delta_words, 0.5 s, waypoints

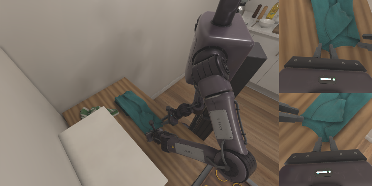R 151 883 491, -57 82 7, 7 -4 100, 25. L 46 883 405, -27 82 51, 91 3 42, 25. Base. Camera 1725, -2 75 66, 100 3 0

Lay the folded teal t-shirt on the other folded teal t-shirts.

R left 6 down 24 cw 1 L left 1 down 24 away 4 tipaway 0 B500500500
